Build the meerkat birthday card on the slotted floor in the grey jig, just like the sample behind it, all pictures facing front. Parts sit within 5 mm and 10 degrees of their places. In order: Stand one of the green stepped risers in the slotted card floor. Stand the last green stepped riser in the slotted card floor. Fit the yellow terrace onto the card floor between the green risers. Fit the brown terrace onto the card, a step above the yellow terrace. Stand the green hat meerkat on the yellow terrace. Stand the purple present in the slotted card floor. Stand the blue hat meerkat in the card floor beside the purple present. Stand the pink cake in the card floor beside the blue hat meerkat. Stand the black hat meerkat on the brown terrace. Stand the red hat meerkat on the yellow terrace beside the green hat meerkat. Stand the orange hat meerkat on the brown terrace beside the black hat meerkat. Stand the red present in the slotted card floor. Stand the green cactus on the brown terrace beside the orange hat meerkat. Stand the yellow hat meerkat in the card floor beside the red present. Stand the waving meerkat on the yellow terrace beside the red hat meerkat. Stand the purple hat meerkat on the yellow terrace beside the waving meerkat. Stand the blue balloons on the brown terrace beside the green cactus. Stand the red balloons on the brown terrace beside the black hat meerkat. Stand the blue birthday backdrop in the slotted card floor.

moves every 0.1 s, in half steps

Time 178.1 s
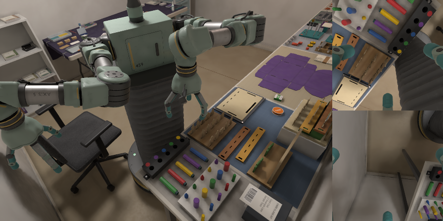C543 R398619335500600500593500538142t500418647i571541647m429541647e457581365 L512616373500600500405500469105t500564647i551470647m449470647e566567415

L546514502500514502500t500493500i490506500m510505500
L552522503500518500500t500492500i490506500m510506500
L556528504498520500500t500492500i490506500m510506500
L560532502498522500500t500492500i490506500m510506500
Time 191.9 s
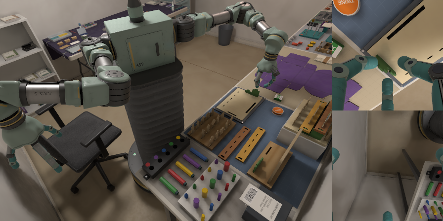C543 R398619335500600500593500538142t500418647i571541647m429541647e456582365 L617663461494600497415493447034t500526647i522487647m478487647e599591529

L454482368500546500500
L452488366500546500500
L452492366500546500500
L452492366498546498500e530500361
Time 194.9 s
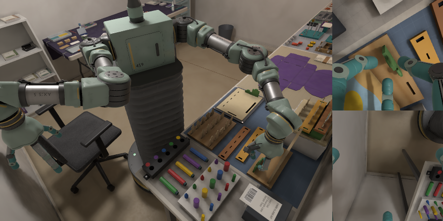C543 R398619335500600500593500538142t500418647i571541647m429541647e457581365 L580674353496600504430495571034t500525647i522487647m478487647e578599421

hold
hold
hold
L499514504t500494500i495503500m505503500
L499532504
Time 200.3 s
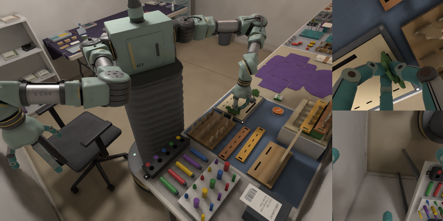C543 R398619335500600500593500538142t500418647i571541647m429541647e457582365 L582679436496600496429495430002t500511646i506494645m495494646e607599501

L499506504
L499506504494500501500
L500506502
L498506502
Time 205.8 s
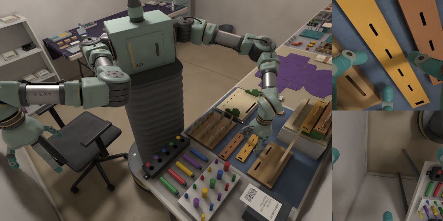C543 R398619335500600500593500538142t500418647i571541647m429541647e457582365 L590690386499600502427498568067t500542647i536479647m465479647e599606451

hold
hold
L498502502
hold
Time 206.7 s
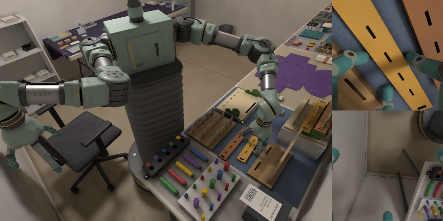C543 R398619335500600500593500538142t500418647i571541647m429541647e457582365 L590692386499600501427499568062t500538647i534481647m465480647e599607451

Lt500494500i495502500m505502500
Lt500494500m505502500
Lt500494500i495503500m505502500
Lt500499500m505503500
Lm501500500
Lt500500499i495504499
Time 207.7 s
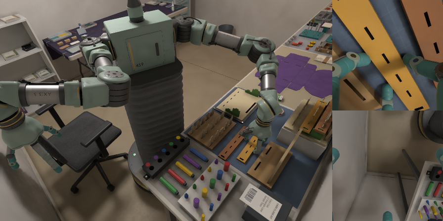C543 R398619335500600500593500538142t500418647i571541647m429541647e457582365 L590692386499600501427499568055t500533647i531482647m467481647e599607451

Lt500492498i491506497m510506497
Lt500488496i486509495m515509495
Lt500488496i486509495m512508496
Lt500487496i490509497m507508498
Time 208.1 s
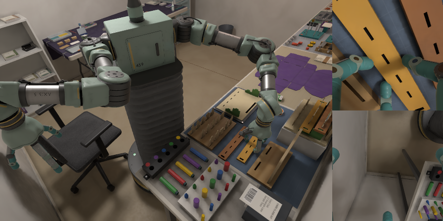C543 R398619335500600500593500538142t500418647i571541647m429541647e457582365 L590692386499600501427498568043t500532646i523483645m477483644e599607451

L497498504500500500500t500488497i496510498m502508499
Li499510499m501509499
hold
Li499511498m501510498
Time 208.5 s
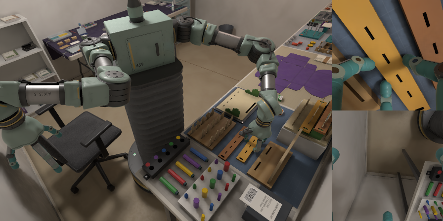C543 R398619335500600500593500538142t500418647i571541647m429541647e457582365 L590692387498600501427498568042t500533647i522484645m477484645e599607451

hold
hold
L500484502t500486496i500510498m500509499
L499466504
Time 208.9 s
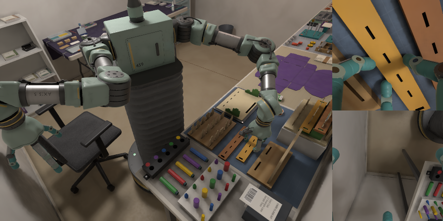C543 R398619335500600500593500538142t500418647i571541647m429541647e457582365 L590692387498600501427498568043t500533647i522485645m477484645e599607451

L500438510i500510498m499509499
L498416524
L500408549500502500500i501510499m498510499
R497498504 L501412575
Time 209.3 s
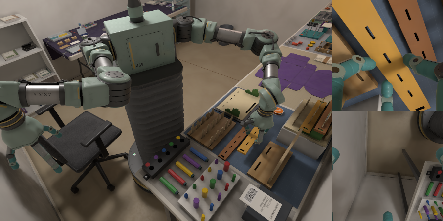C543 R398619335500600500593500538142t500418647i571541647m429541647e457581365 L590679391499600501427498568043t500534647i523485645m476485645e602600456

L504430604
L505446625i493506497m508505497
L507462637500502500500
L506472643
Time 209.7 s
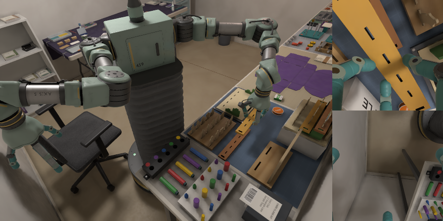C543 R398619335500600500593500538142t500418647i571541647m429541647e457582365 L591670411499600501428499569040t500533647i520484645m480484644e607594475

L506480645
L505484647502502500500
L506486645
L506488645502502500500
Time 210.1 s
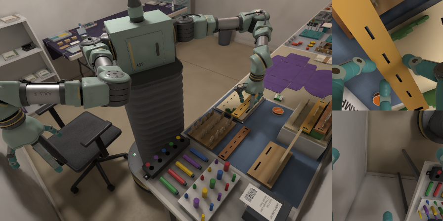C543 R398619335500600500593500538142t500418647i571541647m429541647e457582365 L593668435499600501428499570040t500532647i519484644m480483644e608593499

L504500641
L504514633502502500500t500487496m503508498
L503534610
L502548584
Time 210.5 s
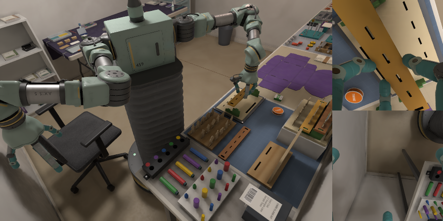C543 R398619335500600500593500538142t500418647i571541647m429541647e457582365 L594671456499600501429498570040t500533647i519484644m480483644e602592521

L501560551500502500500
L500560526
L498544510
L497522504
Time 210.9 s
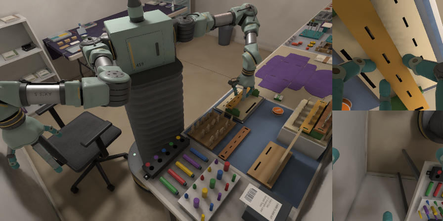C543 R398619335500600500593500538142t500418647i571541647m429541647e457582365 L594681460499600501430498571040t500533647i519484644m480483644e601592524

hold
hold
hold
hold
L498500502502500500500
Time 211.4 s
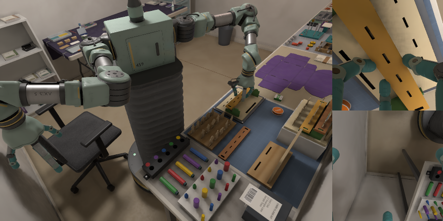C543 R398619335500600500593500538142t500418647i571541647m429541647e457582365 L594681461499600501430498571040t500533647i519484644m480483644e601592524

L496504499506498503500
L494506499
L496506499504498503500i497508498m502509498
L496506501
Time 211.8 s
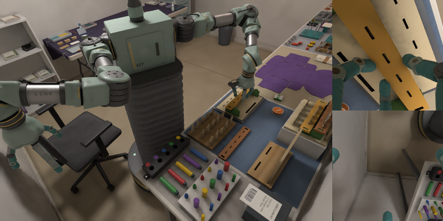C543 R398619335500600500593500538142t500418647i571541647m429541647e457582365 L594682460497600504429495570040t500533647i519484644m480484644e602593522

L498506502
L498506502
L498508502
L498510502
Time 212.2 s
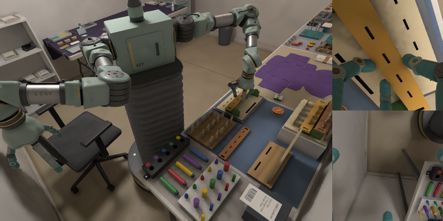C543 R398619335500600500593500538142t500418647i571541647m429541647e457582365 L594684461497600504429495570040t500533647i519484644m480484644e602593521

L498510502
L498508502
hold
hold
hold
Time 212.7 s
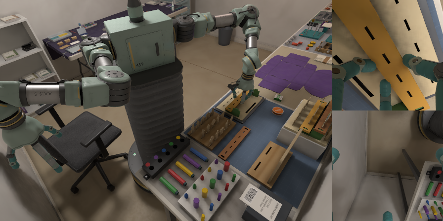C543 R398619335500600500593500538142t500418647i571541647m429541647e457582365 L594685461497600504429495570040t500533647i519484644m480484644e602593520

L498496502
hold
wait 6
Lt500491497i498505499m502505499
L498500502t500497500i500502500m501502500
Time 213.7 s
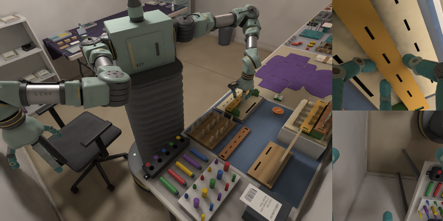C543 R398619335500600500593500538142t500418647i571541647m429541647e457582365 L594685461497600504429495570040t500533647i520484644m480484645e602593520

Lt500501500i501500500m499500500
L498502502t500502500i502499500m498499500
Lt500503500i503498500m497499500
L498500502t500504499i505498500m495498500
Lt500508499i512496501m487496501
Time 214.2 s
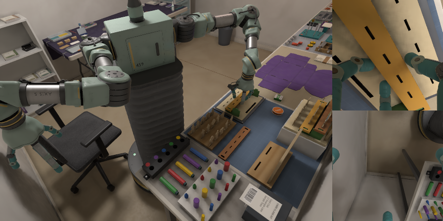C543 R398619335500600500593500538142t500418647i571541647m429541647e457582365 L594686461497600504429495570048t500537647i523482645m477482645e602593520

Lt500505500i512497502m488497502
Lt500502500
Li505500501
Lm498500500
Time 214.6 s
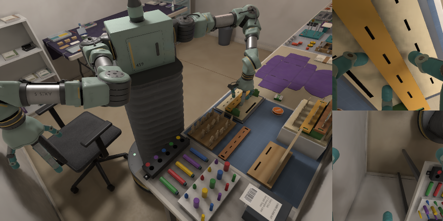C543 R398619335500600500593500538142t500418647i571541647m429541647e457582365 L594686461497600504429495570066t500542647i535479646m465479647e602593520

L498496500
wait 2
L498492500
L498480500
L498462500
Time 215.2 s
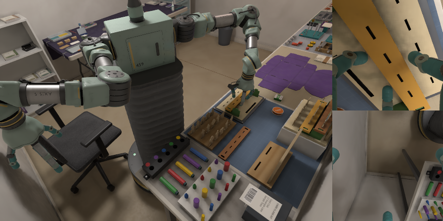C543 R398619335500600500593500538142t500418647i571541647m429541647e457582365 L594685460497600504429495570066t500542647i535480647m464479646e602593520

L495436495
L489416484500502500500
L478404464498504500500
L469404442
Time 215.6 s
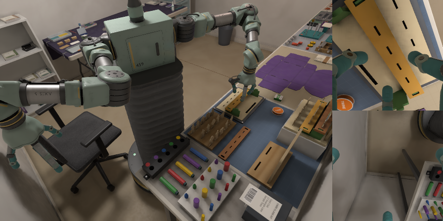C543 R398619335500600500593500538142t500418647i571541647m429541647e457582365 L593673458497600504429495571066t500542647i535480647m464479646e602592522

L459412420498504498500
L451424404498506498500
L445436393498506498500
L442446389
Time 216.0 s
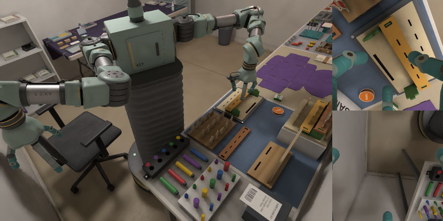C543 R398619335500600500593500538142t500418647i571541647m429541647e457582365 L586661443498600502432497573066t500542647i535480647m464479646e606592509

L440452388498504498500e522490360
L440456386496504497500
L438460386496504497500
L440470388496504499500
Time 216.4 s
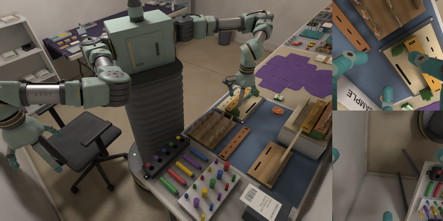C543 R398619335500600500593500538142t500418647i571541647m429541647e457582365 L577653424499600501433499574066t500542647i535480647m464479646e608590487

L448488402498504500500
L457506420498504500500
L471524446
L481532468498502500500
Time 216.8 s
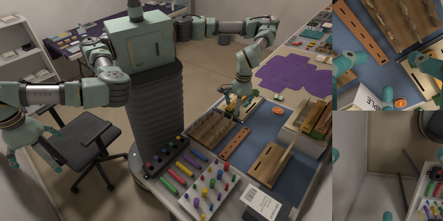C543 R398619335500600500593500538142t500418647i571541647m429541647e457582365 L569653410500600501435499576066t500542647i535480647m464479646e606591469

L492524488498502500500
hold
L498502502
hold
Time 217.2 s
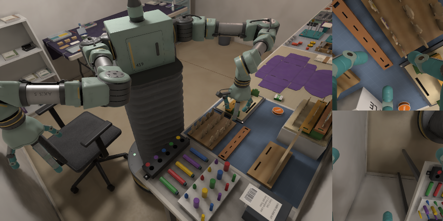C543 R398619335500600500593500538142t500418647i571541647m429541647e457582365 L568657408500600500435500576066t500542647i535480647m464479646e606592467

hold
hold
B497504506
B489514520
B478526538
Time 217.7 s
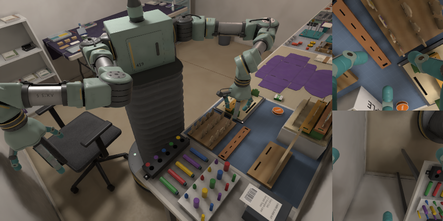C543 R401620334500600501592499540142t500418647i571541647m429541647e460581368 L570657411500600501434500575066t500542647i535480647m464479646e607592473

B471535550
B471536551
B477529541
B487516522
